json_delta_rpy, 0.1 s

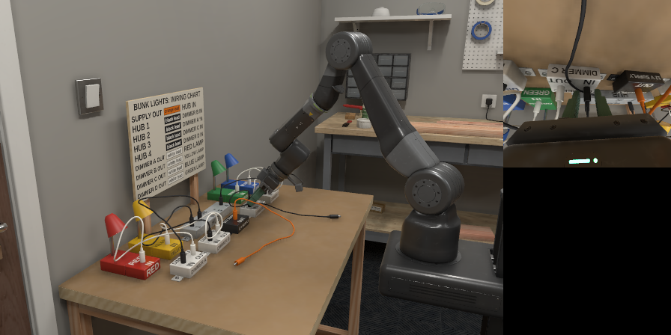R 626 -130 54, 63 17 -76, -26 97 0, 27. Base. Camera 81 1183 567, 37 -89 -27, -92 -38 -1

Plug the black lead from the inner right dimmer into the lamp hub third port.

{"arm": {"position": {"x": -8.7, "y": -2.1, "z": 10.5}}}
